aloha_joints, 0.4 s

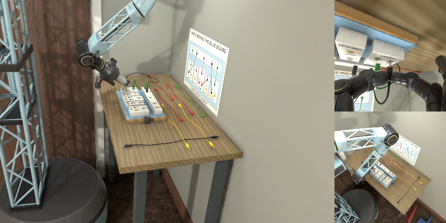R joints 15 99 -1 128 -33 -89 -122, 411 47 75, 67 37 -64, -50 87 -2, 3, tips 0 -15 159, 30 94 177, 0 11 161, -30 98 175. Torso joints 899. Camera 265 -1342 616, 24 86 -44, 97 -23 8
[0.267, 1.732, -0.023, 2.240, -0.577, -1.552, -2.121, 0.02, 0.000, -0.015, 0.159, 0.030, 0.094, 0.177, 0.000, 0.011, 0.161, -0.030, 0.098, 0.175, 0.899]

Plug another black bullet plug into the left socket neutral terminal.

[0.266, 1.746, -0.024, 2.221, -0.576, -1.547, -2.117, 0.00, 0.000, 0.000, 0.148, 0.030, 0.094, 0.177, 0.000, -0.013, 0.144, -0.030, 0.098, 0.175, 0.899]
